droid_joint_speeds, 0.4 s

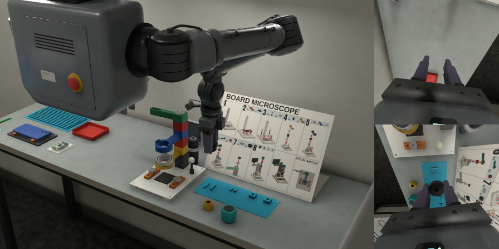R joints 92 30 -122 112 -61 -10 -107, 388 -146 157, 0 0 -100, 99 12 0, 35. L joints 96 45 -123 103 -61 -2 -124, 454 276 177, 0 0 -100, -100 0 0, 38. Torso joints 513. Base. Camera -789 -844 914, 74 50 -44, 55 -83 -2

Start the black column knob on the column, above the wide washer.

[0.35, -0.37, 0.19, -0.01, -0.17, 0.41, -0.89, 0.71, 0.00, 0.00, 0.00, 0.00, 0.00, 0.00, 0.00, 0.59, 0.000, 0.000, 0.000, 0.000]
